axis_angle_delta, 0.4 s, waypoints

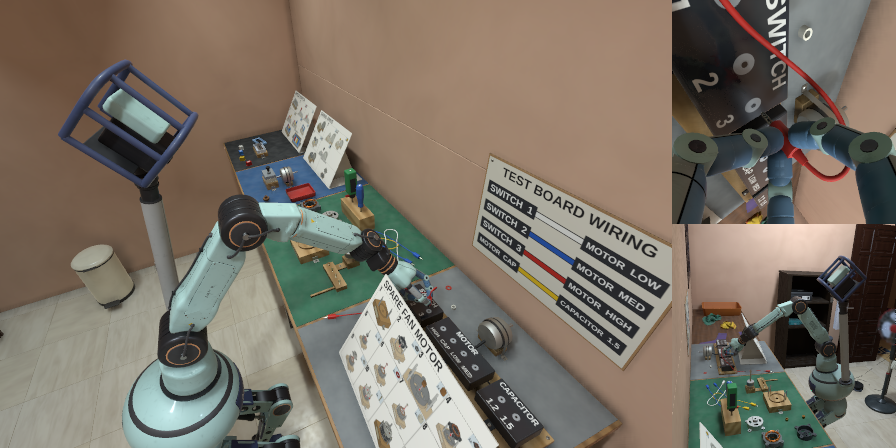R 638 -72 103, 59 -40 -70, 58 -39 72, 7, tips 0 -9 143, 12 6 144, -11 3 143. Base. Camera 251 -664 899, 18 78 -59, 95 -29 -9

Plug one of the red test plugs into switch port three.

position: 0.0 -0.4 -1.5; rotation: 0.97 0.19 0.11 0.1; gripper: 0.0; thumb: 0.0 0.0 0.1; index: -1.5 -0.3 -0.8; middle: 1.5 0.0 -0.7
